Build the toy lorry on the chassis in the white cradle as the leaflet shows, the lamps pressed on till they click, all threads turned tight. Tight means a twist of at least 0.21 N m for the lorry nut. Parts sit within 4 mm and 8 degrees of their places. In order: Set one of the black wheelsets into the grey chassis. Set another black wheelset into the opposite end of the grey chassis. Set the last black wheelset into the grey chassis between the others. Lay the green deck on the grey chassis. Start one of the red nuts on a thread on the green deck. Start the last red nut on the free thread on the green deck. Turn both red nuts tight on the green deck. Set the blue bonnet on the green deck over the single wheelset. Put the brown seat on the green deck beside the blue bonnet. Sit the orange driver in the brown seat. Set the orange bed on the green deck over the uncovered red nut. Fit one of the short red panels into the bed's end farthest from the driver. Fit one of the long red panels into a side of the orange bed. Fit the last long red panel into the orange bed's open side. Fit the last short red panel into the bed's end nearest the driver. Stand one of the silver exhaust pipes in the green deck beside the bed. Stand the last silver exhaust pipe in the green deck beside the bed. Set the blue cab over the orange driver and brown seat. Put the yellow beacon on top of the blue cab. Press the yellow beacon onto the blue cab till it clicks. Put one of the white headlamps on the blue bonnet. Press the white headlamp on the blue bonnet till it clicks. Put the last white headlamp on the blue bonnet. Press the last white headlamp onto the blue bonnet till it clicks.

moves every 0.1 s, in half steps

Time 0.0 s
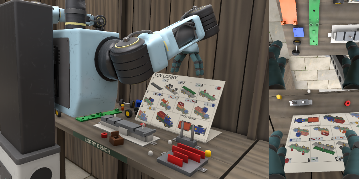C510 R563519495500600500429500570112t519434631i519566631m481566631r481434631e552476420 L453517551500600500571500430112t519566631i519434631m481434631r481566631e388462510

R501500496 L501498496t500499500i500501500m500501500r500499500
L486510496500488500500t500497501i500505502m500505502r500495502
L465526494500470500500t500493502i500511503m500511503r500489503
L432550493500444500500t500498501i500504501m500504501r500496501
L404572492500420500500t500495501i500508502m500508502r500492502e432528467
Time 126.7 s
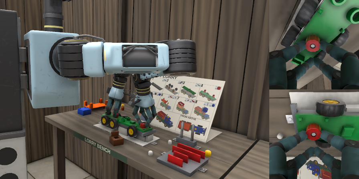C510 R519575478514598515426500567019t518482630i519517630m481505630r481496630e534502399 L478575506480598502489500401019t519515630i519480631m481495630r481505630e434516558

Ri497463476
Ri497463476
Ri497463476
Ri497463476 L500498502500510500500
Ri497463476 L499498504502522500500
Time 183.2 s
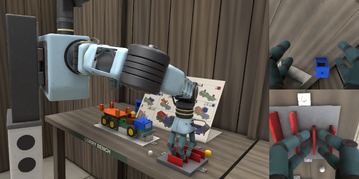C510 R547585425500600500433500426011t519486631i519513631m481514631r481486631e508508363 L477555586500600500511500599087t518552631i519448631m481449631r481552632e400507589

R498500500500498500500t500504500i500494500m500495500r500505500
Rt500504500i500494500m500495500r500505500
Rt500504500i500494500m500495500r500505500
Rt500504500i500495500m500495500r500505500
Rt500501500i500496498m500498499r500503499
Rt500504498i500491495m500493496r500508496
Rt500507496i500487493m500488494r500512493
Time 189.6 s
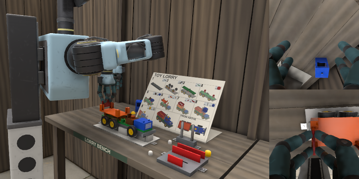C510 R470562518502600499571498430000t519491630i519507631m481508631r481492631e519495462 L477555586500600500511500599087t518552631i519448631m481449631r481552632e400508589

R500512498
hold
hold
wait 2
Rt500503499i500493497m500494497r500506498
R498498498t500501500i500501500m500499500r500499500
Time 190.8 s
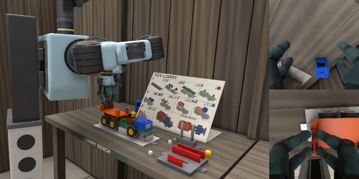C510 R470564519502600499571498430009t519487631i519512631m481513631r481487631e519496463 L477555586500600500511500599087t518552631i519448631m481449631r481552632e400508589

Rt500499500
Rm500501500r500499500
hold
R501498496
R501496496
R501484496
R501464496500502500500
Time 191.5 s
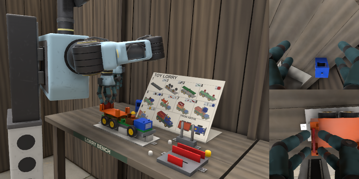C510 R470563518502600499571498430013t519486631i519515631m481514631r481486631e519496462 L477555586500600500511500599087t518552631i519448631m481449631r481552632e400508589

R510444487500506500500
R524432471500514500500
R547442445500524500500
R573468420500538500500
R593494401500548500500
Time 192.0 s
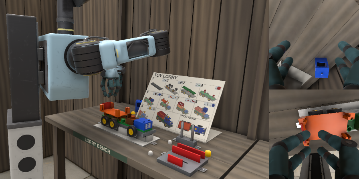C510 R476552512501600500563499422013t519486631i519515631m481514631r481486631e525491453 L477555586500600500511500599087t518552631i519448631m481449631r481552632e400508589

R605514388500554500500
R608524383498556500500
R608528379498556500500
R608530379498558500500
R608530379498558500500
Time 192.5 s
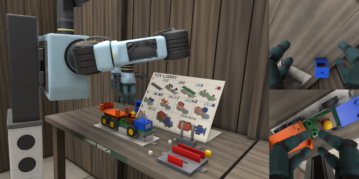C510 R498556489501600500529500404013t519486631i519515631m481514631r481486631e535493423 L477555586500600500511500599087t518552631i519448631m481449631r481552632e400508589

R610530379500558500500
R610530379498558500500
R610528379498558500500e459524346
R610528379498558500500e447522360
R610530379498558500500
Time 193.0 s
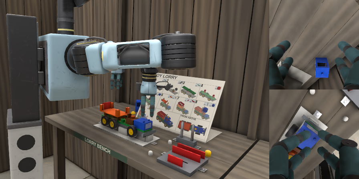C510 R521562466500600500489500401013t519486631i519515631m481514631r481486631e530499390 L477555586500600500511500599087t518552631i519448631m481449631r481552632e400508589

R610530379498558498500
R610530379498558498500
R610530379498558498500
R606532380498556500500
R601534386498554500500
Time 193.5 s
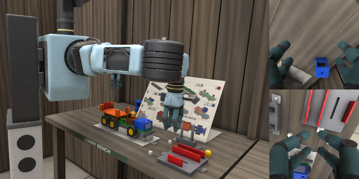C510 R544568443500600500451500413013t519486631i519515631m481514631r481486631e518504371 L477555586500600500511500599087t518552631i519448631m481449631r481552632e400508589

R585542404498544500500
R559552433498532498500
R533550460498518498500
R515534480
hold
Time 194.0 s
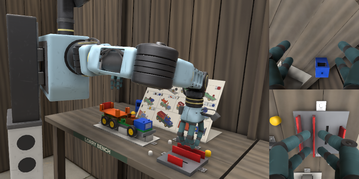C510 R556577430499600500433500426013t519486631i519515631m481514631r481486631e514507367 L477555586500600500511500599087t518552631i519448631m481449631r481552632e400508589

hold
hold
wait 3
R498500502
hold
hold
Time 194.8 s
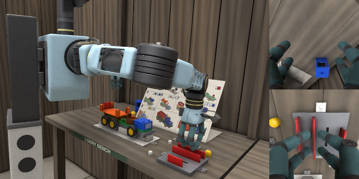C510 R556577429500600500433500426013t519486631i519515631m481514631r481486631e514507367 L477555586500600500511500599087t518552631i519448631m481449631r481552632e400508589

hold
R498518502
R498536502
R498546502
R500540500502502500500
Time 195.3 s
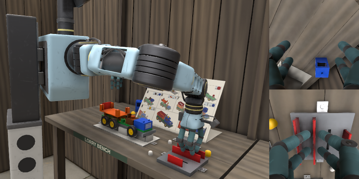C510 R556583430500600500433499426013t519486631i519515631m481514631r481486631e515507368 L477555586500600500511500599087t518552631i519448631m481449631r481552632e400508589

R498526500
R498512498
hold
hold
hold
Rt500504500i500494500m500495500r500505500
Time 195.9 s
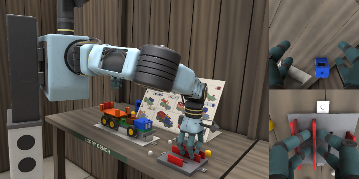C510 R556585430500600500432500426013t519486631i519515631m481514631r481486631e515508369 L477555586500600500511500599087t518552631i519448631m481449631r481552632e400508589

hold
Rt500504501i500494500m500495500r500505500
Rt500504501i500494500m500495500r500505500
Rt500505500i500494500m500495500r500505500
Rt500505497i500492496m500492496r500508496
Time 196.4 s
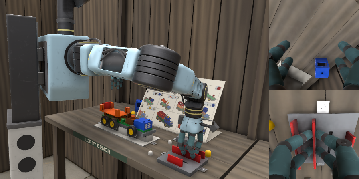C510 R556585430500600500432500426001t519491632i519508632m481509632r481491632e515508369 L477555586500600500511500599087t518552631i519448631m481449631r481552632e400508589

Rt500514492i500477486m500478487r500522487
Rt500523485i500466474m500466475r500534475
Rt500525485i500464472m500464473r500536473
Rt500524485
R500492500
R498476500
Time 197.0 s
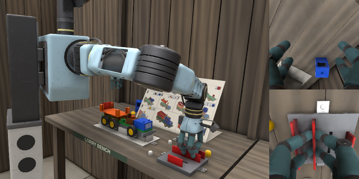C510 R556585430500600500432500426000t519492630i519507631m481507630r481493631e515508369 L477555586500600500511500599087t518552631i519448631m481449631r481552632e400508589

R498456502
R496434503
R491420509
R481410522
R469406536
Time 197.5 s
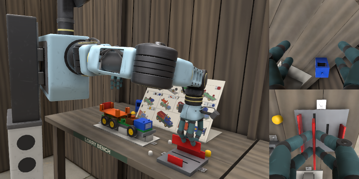C510 R555573431500600501432501426000t519492630i519507631m481507630r481493631e514506367 L477555586500600500511500599087t518552631i519448631m481449631r481552632e400508589

R450412558e518476520
R434422578e532474534
R417440600e546470550
R405456613e556468568
R398466622e564466587
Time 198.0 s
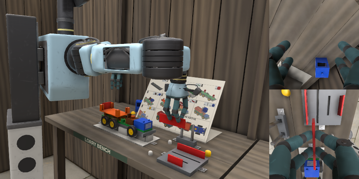C510 R542558447500600500432500426000t519492630i519507631m481507630r481493631e520501374 L477555586500600500511500599087t518552631i519448631m481449631r481552632e400508589

R395472626500502500500e566462603
R393472628e564462619
R393474628e556458632
R393474628
R393474628
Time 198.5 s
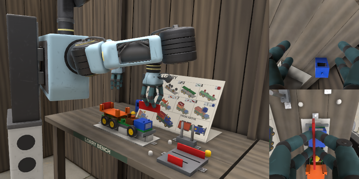C510 R521552473501600499432500427000t519492630i519507631m481507630r481493631e532493398 L477555586500600500511500599087t518552631i519448631m481449631r481552632e400508589

R391474627502502502500
R391474627
R391474627
R394480624
R406502609e466488639
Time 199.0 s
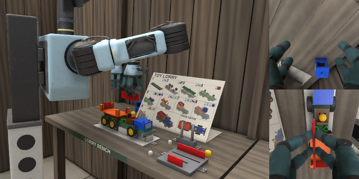C510 R500547499501600499431500427000t519492630i519507631m481507630r481493631e533487430 L477555586500600500511500599087t518552631i519448631m481449631r481552632e400508589

R422528591
R446552562
R467562534
R484548514
R493528505
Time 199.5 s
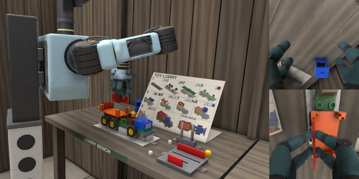C510 R489555511500600499431500427000t519492630i519507631m481507630r481493631e528489447 L477555586500600500511500599087t518552631i519448631m481449631r481552632e400508589

Rt500523486r500535473
hold
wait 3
R501498496
hold
R501498496
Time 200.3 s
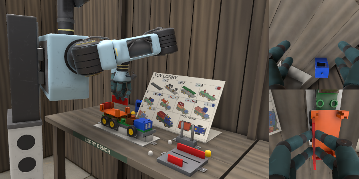C510 R489557512500600500431500427000t519492630i519507631m481507630r481493630e528490447 L477555586500600500511500599087t518552631i519448631m481449631r481552632e400508589

hold
R501500496
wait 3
R498502498500502502500
R500506498501502504500
R500510498501502504500
